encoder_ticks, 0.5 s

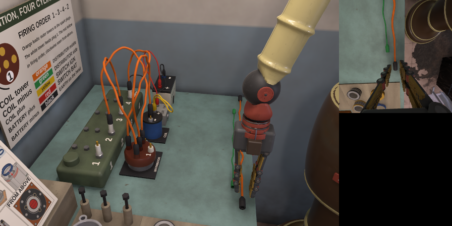R joints 23 8 50 100 19 19 -82, 458 -145 859, 9 8 -99, -66 75 0, 26. Torso joints 268. Base. Camera 969 184 1471, -51 -65 -55, -78 62 0
2305,2134,2620,3190,2260,2269,1117,26,268,0,0,2048

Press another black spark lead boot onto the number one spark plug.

2309,2134,2632,3182,2287,2266,1089,26,268,0,0,2048
